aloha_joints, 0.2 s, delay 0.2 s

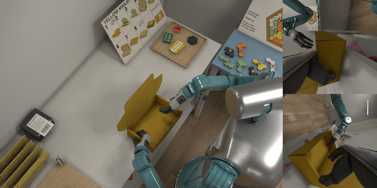R joints 31 23 -41 129 -147 77 143, 435 -42 906, 53 -3 -85, 9 100 2, 62, tips 15 10 125, 21 86 126, 4 87 125. L joints 10 32 -14 114 62 -54 -92, 480 171 834, 71 -9 -70, 9 99 -4, 8, tips 15 -36 123, 21 -58 125, 4 -59 125. Torso joints 289. Base. Camera 155 631 2365, 26 -39 -88, -82 -57 1
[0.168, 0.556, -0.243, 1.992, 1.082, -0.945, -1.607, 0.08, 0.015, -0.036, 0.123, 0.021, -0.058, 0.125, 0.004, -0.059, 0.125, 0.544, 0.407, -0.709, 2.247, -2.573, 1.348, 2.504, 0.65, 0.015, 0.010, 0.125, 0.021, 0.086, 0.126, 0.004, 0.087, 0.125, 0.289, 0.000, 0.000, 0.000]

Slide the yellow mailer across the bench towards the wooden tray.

[0.168, 0.555, -0.243, 1.990, 1.081, -0.944, -1.608, 0.06, 0.015, -0.037, 0.124, 0.021, -0.057, 0.124, 0.004, -0.058, 0.125, 0.395, 0.559, -0.730, 2.215, -2.665, 0.979, 2.316, 0.41, 0.015, 0.020, 0.125, 0.021, 0.073, 0.125, 0.004, 0.071, 0.126, 0.289, 0.000, 0.000, 0.000]
